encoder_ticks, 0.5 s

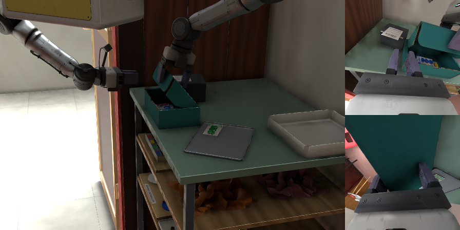R joints 80 24 -119 106 84 -51 -143, 387 -52 129, -18 19 -96, 67 -69 -27, 73. L joints 39 47 -100 104 -87 -42 -43, 415 120 106, 73 -68 -8, -68 -74 4, 20. Torso joints 478. Base. Camera -815 -748 563, 80 46 -37, 50 -86 1
2962,2326,689,3253,3006,1468,418,73,2487,2583,905,3227,1061,1573,1563,20,478,0,0,2048

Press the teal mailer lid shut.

2969,2245,639,3276,2836,1394,610,72,2531,2575,915,3198,1073,1669,1803,26,478,0,0,2048
